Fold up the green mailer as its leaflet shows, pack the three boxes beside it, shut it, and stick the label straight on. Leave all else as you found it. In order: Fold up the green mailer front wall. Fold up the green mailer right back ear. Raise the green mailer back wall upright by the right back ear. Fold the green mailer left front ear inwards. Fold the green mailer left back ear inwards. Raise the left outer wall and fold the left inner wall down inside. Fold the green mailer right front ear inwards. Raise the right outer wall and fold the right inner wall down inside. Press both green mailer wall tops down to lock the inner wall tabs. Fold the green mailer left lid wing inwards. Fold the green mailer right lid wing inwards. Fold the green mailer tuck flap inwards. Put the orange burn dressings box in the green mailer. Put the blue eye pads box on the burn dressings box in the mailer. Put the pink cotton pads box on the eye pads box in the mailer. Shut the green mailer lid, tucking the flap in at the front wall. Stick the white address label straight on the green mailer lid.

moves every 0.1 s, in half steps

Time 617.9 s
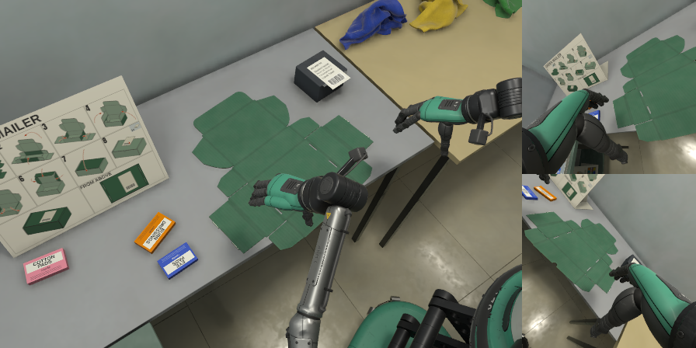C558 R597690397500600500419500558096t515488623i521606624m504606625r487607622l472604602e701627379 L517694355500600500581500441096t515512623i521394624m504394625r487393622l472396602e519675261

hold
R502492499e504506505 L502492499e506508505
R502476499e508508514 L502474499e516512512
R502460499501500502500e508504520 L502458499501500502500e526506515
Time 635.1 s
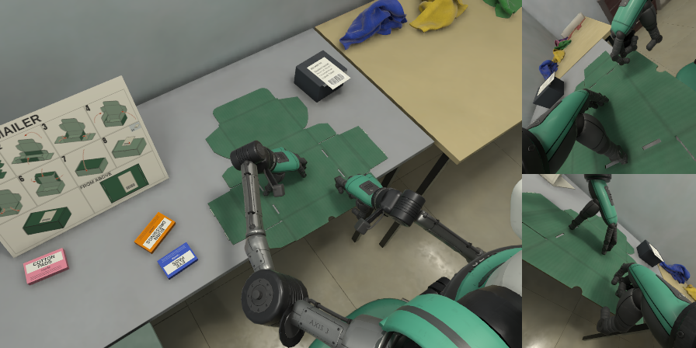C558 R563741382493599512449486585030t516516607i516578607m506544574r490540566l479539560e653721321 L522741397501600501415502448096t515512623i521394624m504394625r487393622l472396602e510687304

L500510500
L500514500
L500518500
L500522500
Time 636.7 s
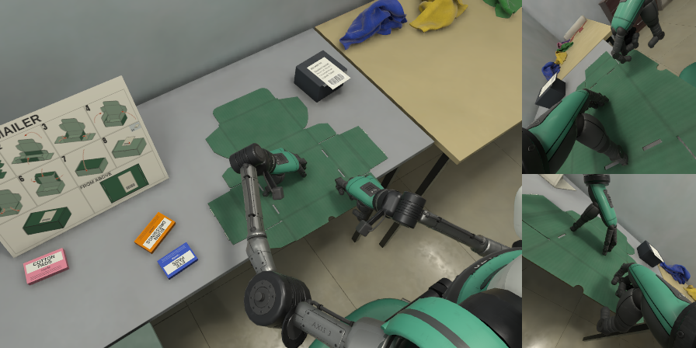C558 R563741381492599512448486584030t516516607i516578607m506544574r490540566l479539560e659721333 L522742397503600504415504448096t515514622i521394624m505395625r487393622l472396602e511688305

R499504504e523482589 Lm496494501
R497504505e518476587
R499506504498500499500e513474578 Lt500492503
R500504506e506482548
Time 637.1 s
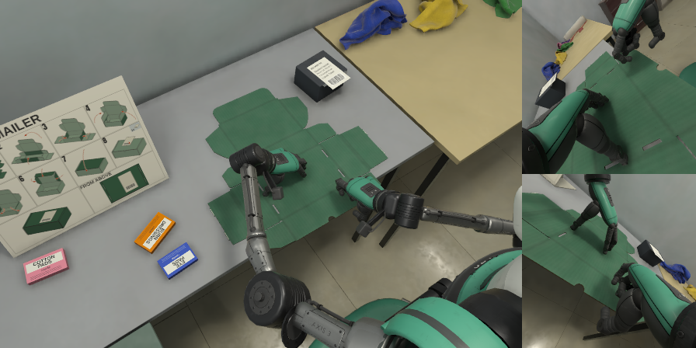C558 R563741381492599512449485584030t516516607i516578607m506544574r490540566l479539560e663716351 L522742397503600504415504448096t515514622i521394624m505395626r487393622l472396602e511688305

Re503492518 Lm496493500
Lt500492502
hold
Lt500491503m496493500
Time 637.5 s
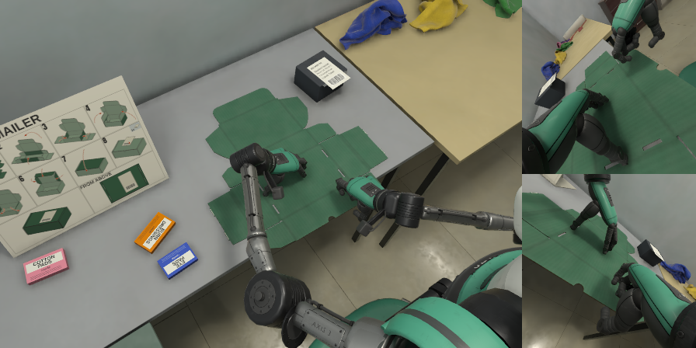C558 R563741381492599512448486585030t516516607i516578607m506544574r490540566l479539560e664715354 L522742397502600503415504448096t515514622i521394624m503391625r487393622l472396602e511688305

R498502507502500501500 L499540498
R500502506513500509500 Lm497498501
R502506506521500514500 Lt499489503
R502516506521502513500 Lm498501501
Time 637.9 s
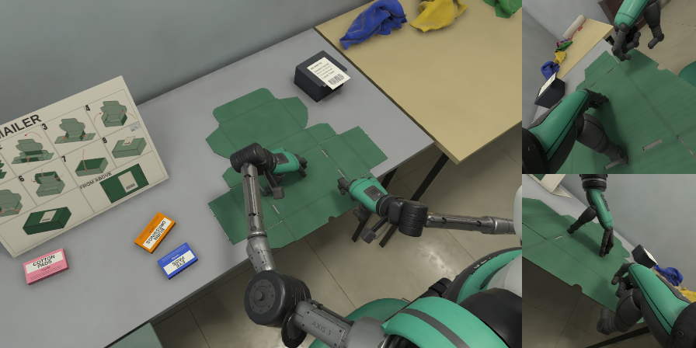C558 R564741382486596523450473582030t516516607i516578607m506544574r490540566l479539560e667715352 L522742397502600503415503448096t515514622i521394624m502389625r487393622l472396602e511688305

R499528504513500509500 Lm498502501
R497538505506500505500 Lt499489503m499503501
R497538505 Lt499488503m499504502
R497524503 Lm499505502
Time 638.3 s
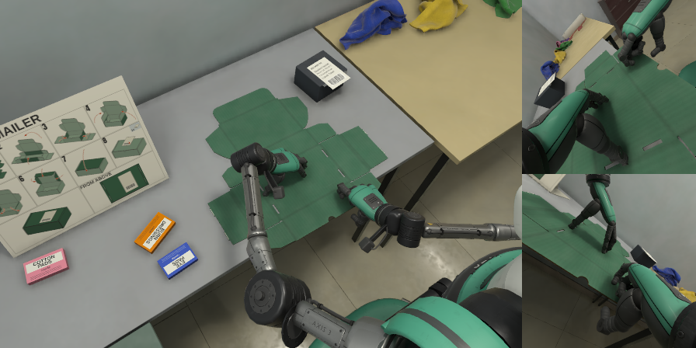C558 R564748383483595528451468581030t516516607i516578607m506544574r490540566l479539560e670715350 L522742397501600503415503448096t515514622i521394624m503389624r487393622l472396602e511688305

Lt499487503m500506502
hold
L499540496t499486504m500507503
R496506507i500499501 Lm500508503
R491506513 Lt499485504m500509503
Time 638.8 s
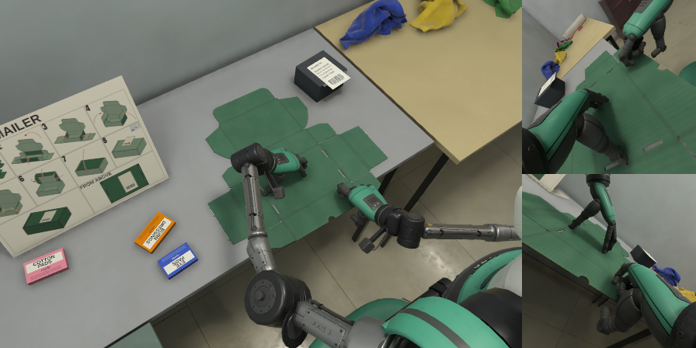C558 R564748383483594528452467581030t516516607i516578607m506544574r490540566l479539560e670715350 L523742397502600503415503448096t515514622i521394624m503390624r487393622l472396602e511688305

R487504521 Lt500485504m501509503
R486504523i500501502 Lm501510503
R486502523 L497542497t500485504m501511503
R489496520i499502502 Lt500484504m501512503
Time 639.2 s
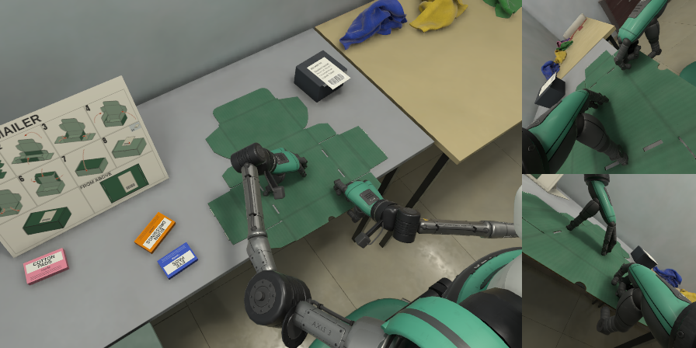C558 R561748386483595528452467581029t516516607i516577608m506544574r490540566l479539560e668715351 L522742397502600504415503448096t516514622i521394624m504390624r487393622l472396602e511688305

R491486517497500497500 Lt499484504m501513503
R490476516494500495500i500501500e487494519
R488470516493500496500i500500499 Lt499483504m500514503
R487464519492500494500 Lm500515503
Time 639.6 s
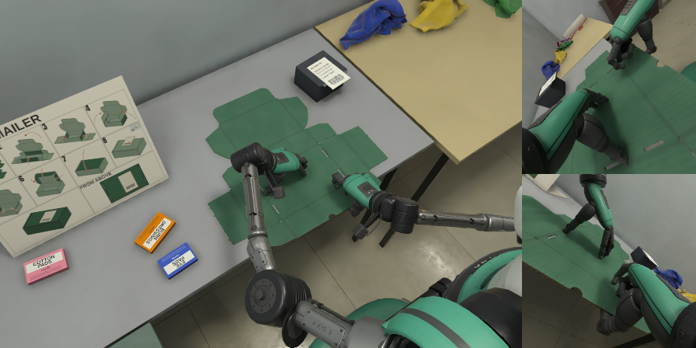C558 R560743388485596525451471582031t516515608i516578608m506544574r490540566l479539560e665714354 L522742397502600503415503448096t516514622i521394624m504390624r487393622l472396602e511688305

R482458524490500495500t500502499
R480456531490500495500 Lt498482504m501516503
R477462534489500493500
R472474540492500494500t499503498 Lt498481505m501517504
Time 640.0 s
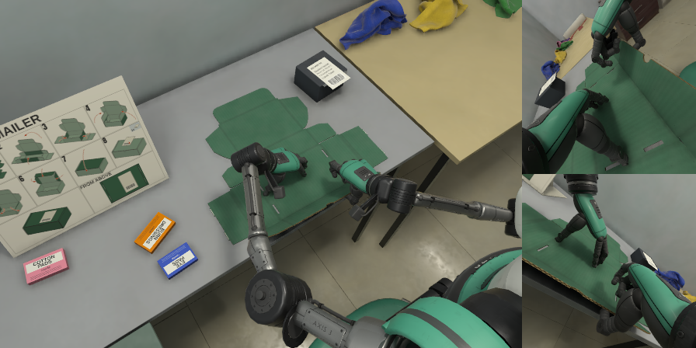C558 R557735392489598518449479584031t516514608i516578608m506544574r490540566l479539560e659713358 L523742397502600504415503448096t516514622i521394624m504390624r488393622l472396602e511688305

R469488541495500497500t499503498 Lm501518504
R465498544 Lt498480505
R465508544t500502499 Lm501519503
R467516543 Lt498480505
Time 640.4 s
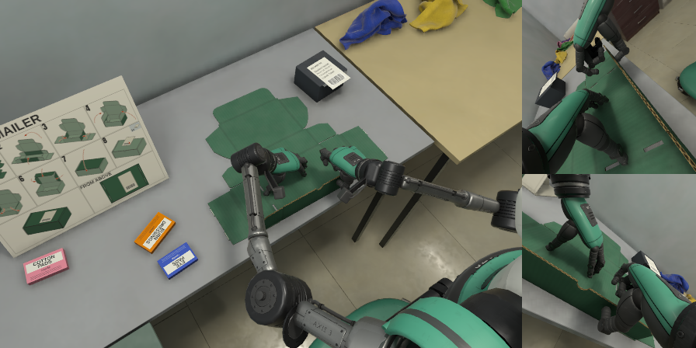C558 R552733399490598516449481584029t515517607i516578608m506544574r490540566l479539560e652711362 L523742397502600504415504447096t515514622i521394624m504391625r487393622l472396602e511688305

R470522545t501501499e477490515 Lm501520503
R471530542 Lt498479505
R475530535t502501500 Lm501521503
R484520524t502500500
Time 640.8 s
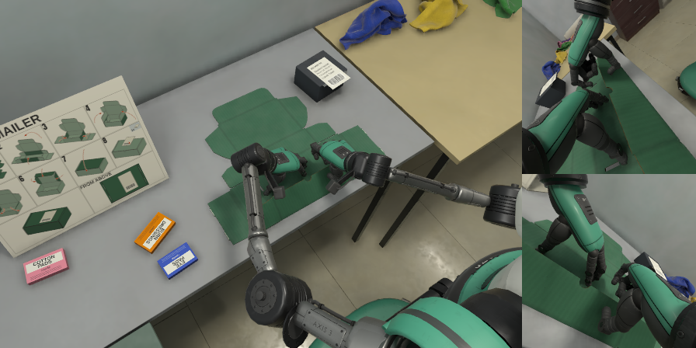C558 R547737406490598515449482584030t514516607i516578608m506544574r490540566l479539560e647710364 L523742397502600504415504447096t514513623i521394624m503391625r487393622l472396602e511688305

R491518517 Lm502521502
Lt500480504m503522502
Rt503502499 L496544495t501480504
R497514509 L496546495t501481504m503521503
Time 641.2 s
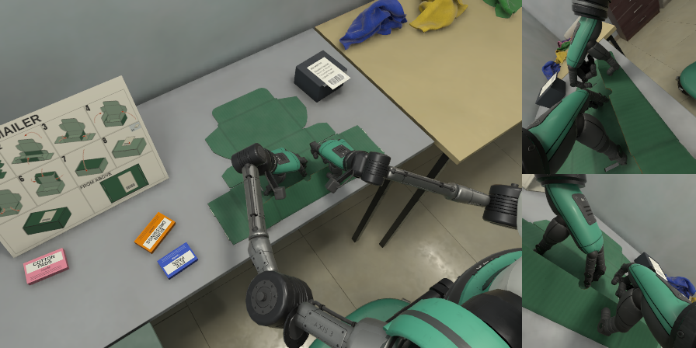C558 R547737407490598515449482584031t515515607i516578608m506544574r490540566l479539560e647710364 L523742397501600504415503447096t513513623i521394624m502394625r487393622l472396602e511688305

R508498498t503503499 Lm503520503
R521482485 Lm503518503
R533474479 Lm503517503
R541468483500496500500 Lt500479505
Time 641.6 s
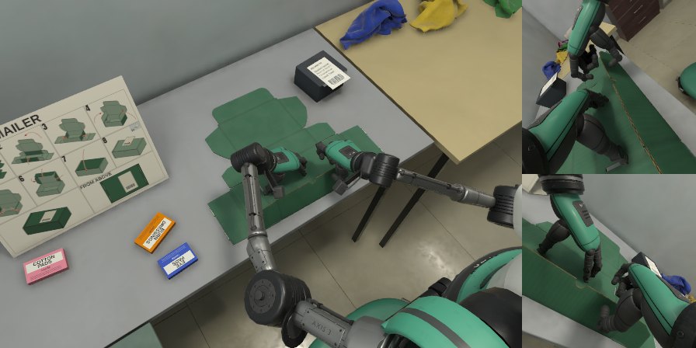C558 R551733403489598515449481584028t518518606i516578608m506544574r490540566l479539560e652711363 L523742398502600504415504447096t516513623i521394624m505396625r487393622l472396602e511688305

R540458507499484498500 L497544490m502516503
R534454529499474498500t499499500 Lt499479504
R520468546498468499500 Lm502516503
R508488554497464497500t498498501
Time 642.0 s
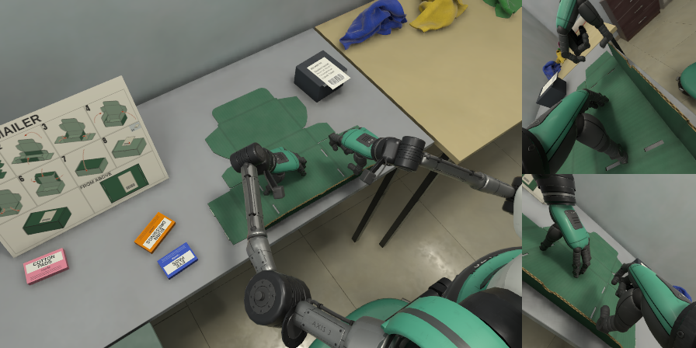C558 R559724407487598513435481574029t517517606i516578608m506544574r490540566l479539560e661707368 L522742398502600504415504447096t515512623i521394624m505395626r487393622l472396602e511688305

R500500561497462497500 Lt499480504m501515502
R496508562497464497500t499499500
R494512562497464497500
R494512562498464499500 Lm501514502
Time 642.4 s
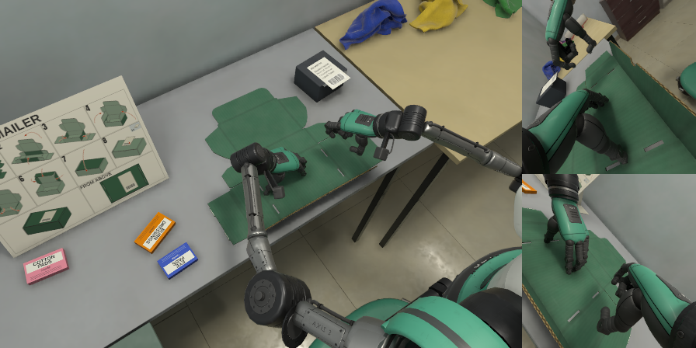C558 R559724419486599508417484553030t516516607i516578608m506544574r490540566l479539560e664700376 L522742398502600504415504447096t515512623i521394624m504395625r487393622l472396602e511688305

R494510562498464499500
R494514562498464499500 Lm501513503
R493520561499464498500
R491528559499464498500
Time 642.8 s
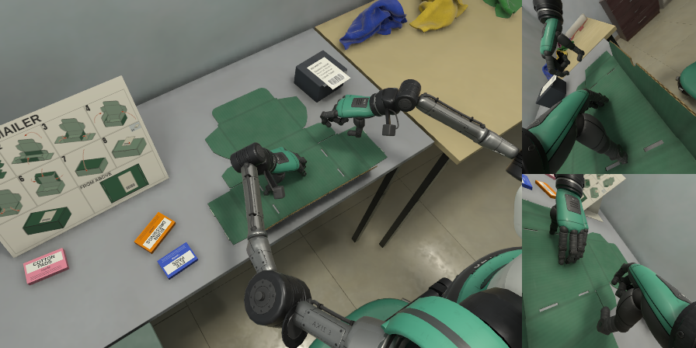C558 R558726431485599503405485529030t516516607i516578608m506544574r490540566l479539560e660693383 L522742398502600504415504447096t515512623i521394624m504395626r487393622l472396602e511688305

R486540558499464498500 Lm502512503
R486550557499464498500
R486552550500468500500
R487548546500474500500 Lt499481504m501512502
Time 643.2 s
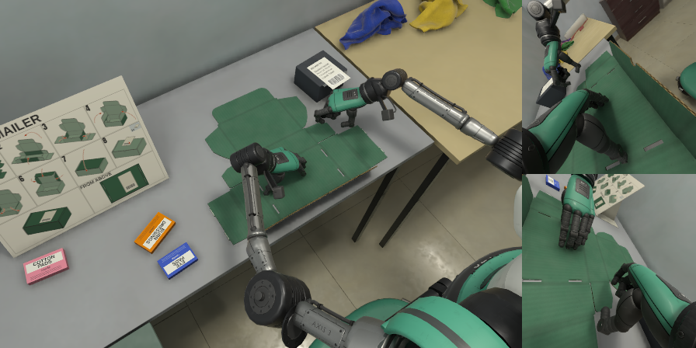C558 R556734442484599498401484503030t516516607i516578608m506544574r490540566l479539560e645688386 L522742398502600504415504447096t515512623i521394624m504395626r487393622l472396602e511688305

R492538534500480500500
R495522518 L500544494m501511502
hold
Lt499481504
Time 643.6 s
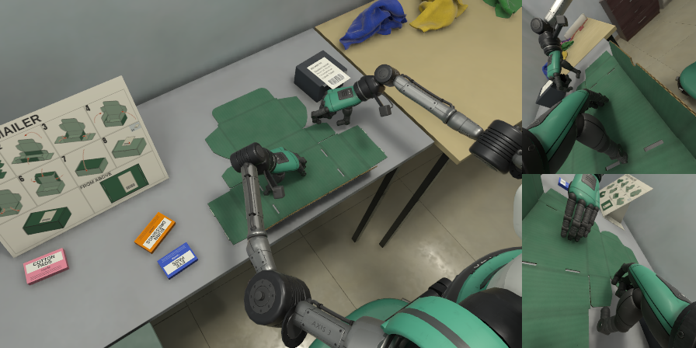C558 R554739445483599496402483494030t516516607i516578608m506544574r490540566l479539560e635683387 L522742398502600504415504447096t515512623i521394624m504395625r487393622l472396602e511688305

Lm501510502
hold
R497508505
R498516507500498500500 Lt499482504m501509503
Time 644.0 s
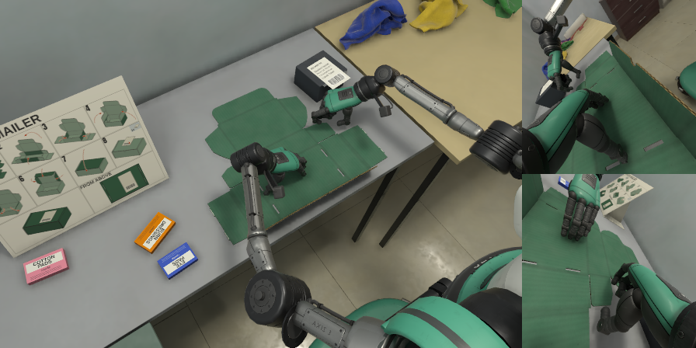C558 R555739445484599497402484494030t516516607i516578608m506544574r490540566l479539560e636683387 L522742398502600504415503447096t515512623i521394624m504395625r487393622l472396602e511688305

R495526510
R493532511
R493530511
R496522507 Lm501509503
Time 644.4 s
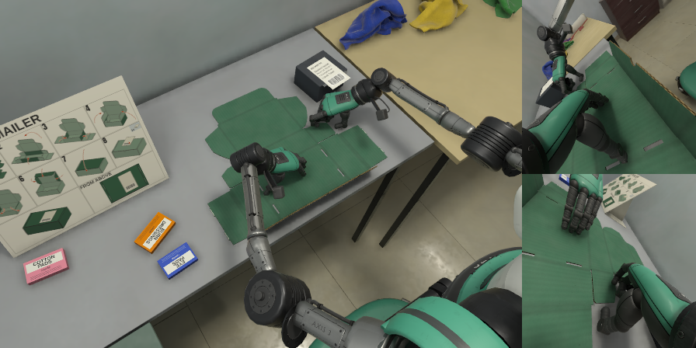C558 R554744446483599497402483493030t516516607i516578608m506544574r490540566l479539560e629679387 L522742398502600504415504447096t515511623i521394624m504395625r487393622l472396602e511688305

hold
Lt499483504
Lm501509502
Lt499484503m501508502
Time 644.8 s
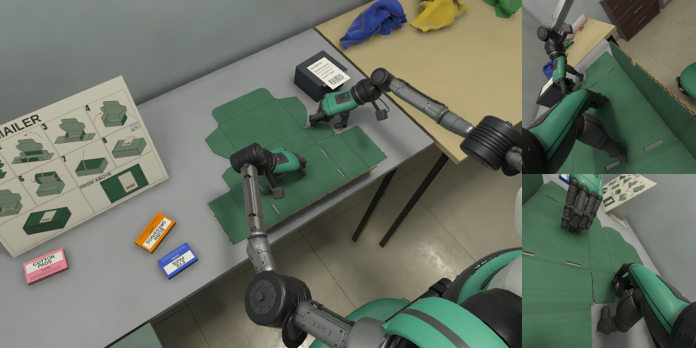C558 R553744446484599497402483493030t516516607i516578608m506544574r490540566l479539560e628678386 L522742397502600504415504447096t515511623i521394624m504395626r487393622l472396602e511688305

R494510502
R489510499
R486508496
R486508496 Lt500484504m502507502
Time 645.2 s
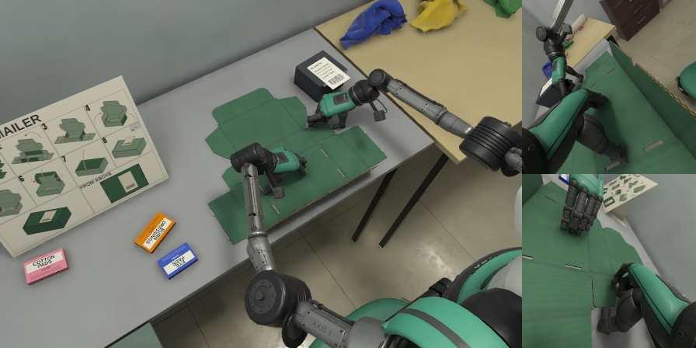C558 R552744445484599497402484493030t515516607i516578608m506544574r490540566l479539560e627679386 L522742398502600504415503447096t515512623i521394624m504395625r487393622l472396602e511688305

R491508499
Rt501500500 Lm501506502
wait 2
Rt502501500 Lm501505503
R492510500
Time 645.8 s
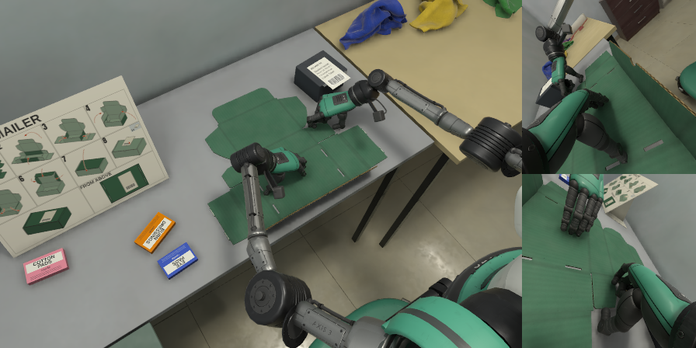C558 R552744445484599497402484493030t515515607i516578608m506544574r490540566l479539560e628679386 L522742398502600504415504447096t515511623i521394624m504395625r487393622l472396602e511688305

R491508499
Rt502501500 Lt499485503m501505502
R491504499496500501500
R489498499495500506500t503502499 Lt499485503m501504502
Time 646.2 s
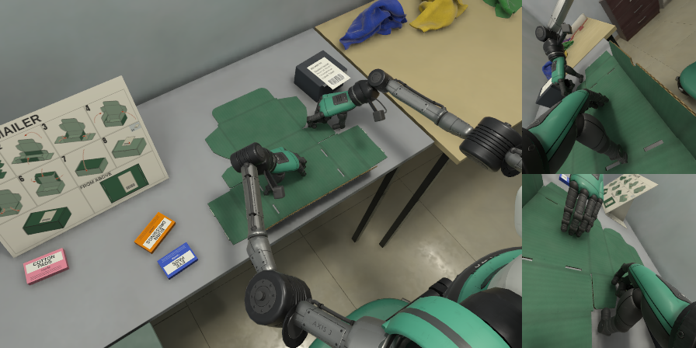C558 R551744445483599496402483493031t514515608i516578608m506544574r490540566l479539560e628679386 L522742398502600504415504447096t515512623i521394624m504395625r487393622l472396602e511688305

R489490499493500511500t504502499 Lt500485503
R489482497490500514500
R486476496487500519500 L500542492t499485503m501503502
R484474495484500522500
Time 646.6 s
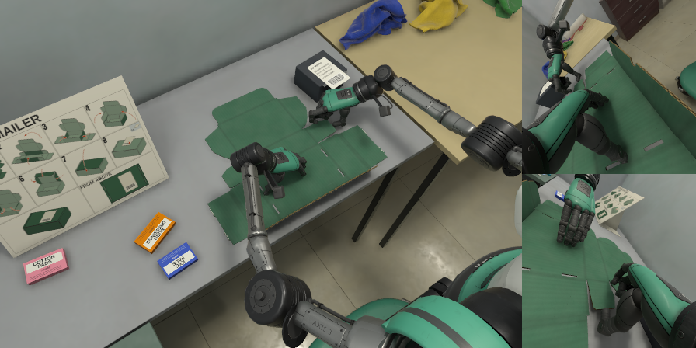C558 R551739444472595490404471494031t514515608i516578608m506544574r490540566l479539560e629679387 L522742398502600504415503447096t515512623i521394624m504395625r487393622l472396602e511688305

R483474493485500519500t505503498 L500542494
R481476491490500514500t505504498 Lm501503502
R479480492494500508500 Lm501502502
R479486492494500506500
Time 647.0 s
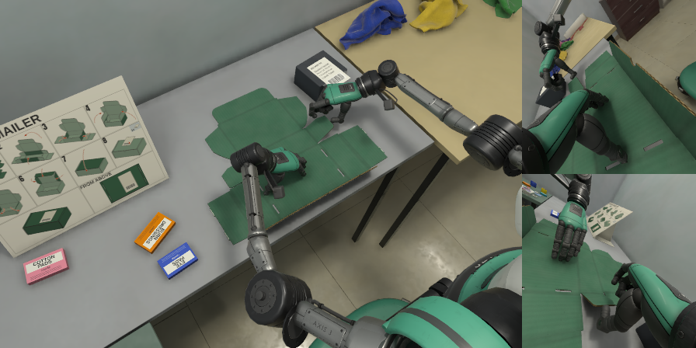C558 R549732443464592485407463495028t517518606i516578608m506544574r490540566l479539560e630679387 L522742398502600504415503447096t515512623i521394624m504395625r487393622l472396602e511688305

R483494493
R489502497497502503500t502499500 Lt500487503m501502502
Rt501498501
Rt501497501
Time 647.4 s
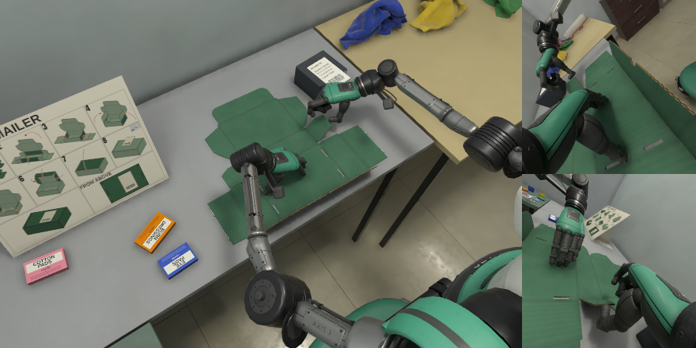C558 R547730442461591483408460497027t517519606i516578608m506544574r490540566l479539560e631680387 L522742397502600504415503447096t515511623i521394624m504394626r487393622l472396602e511688305

Rt501496501
hold
R489508497504500499500t501497500 Lt500488503m501502501
R473502487515502495500
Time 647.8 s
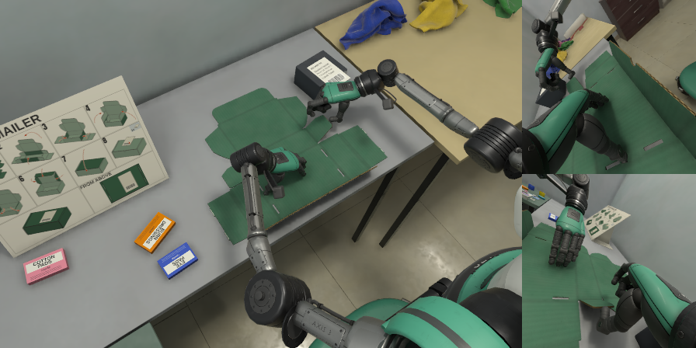C558 R547730442462591486408461496030t517516607i516578608m506544574r490540566l479539560e631681387 L522742398502600504415503447096t515511623i521394624m504394625r487393622l472396602e511688305

R459500477522502491500t501498500
R451504469519498488500 Lt500489503m501501502
R448514468512496486500
R449526470510496486500
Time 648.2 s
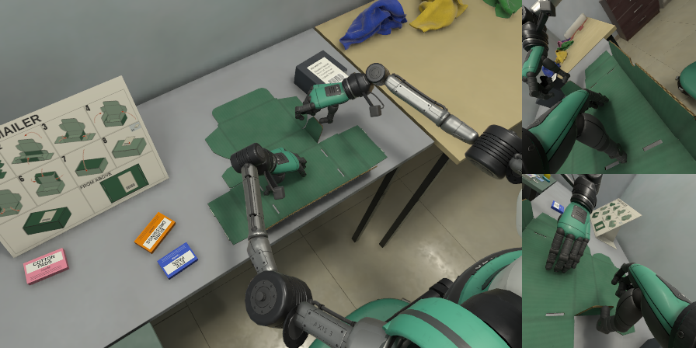C558 R538726437471596498405471490028t517518606i516578608m506544574r490540566l479539560e633684385 L522742397502600504415503447096t514511623i521394624m503394625r487393622l472396602e511688305

R454534474510496486500 L499544496t501490502
R459536477511494488500t499495501 Lt501491502m502501501
R463524482508494493500 Lt501491502
Rt499499500 Lt500491502
